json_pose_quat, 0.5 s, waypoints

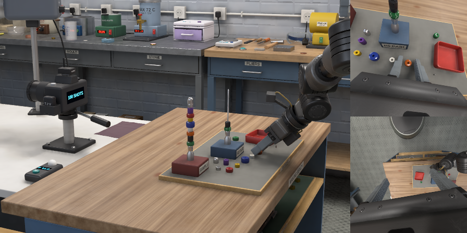R 450 -82 386, 0 0 -100, 0 100 0, 110. L 649 94 29, 67 -23 -71, -32 -95 0, 31. Camera 486 1609 517, 25 -94 -25, -97 -25 -1
{"right": {"position": [0.450, -0.082, 0.386], "rotation": [0.000, 0.000, 1.000, 0.000], "gripper": 0.110}, "left": {"position": [0.649, 0.094, 0.029], "rotation": [0.062, 0.912, -0.152, 0.377], "gripper": 0.031}}

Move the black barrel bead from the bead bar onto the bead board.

{"left": {"position": [0.687, 0.122, 0.111], "rotation": [0.063, 0.911, -0.154, 0.377], "gripper": 0.028}}
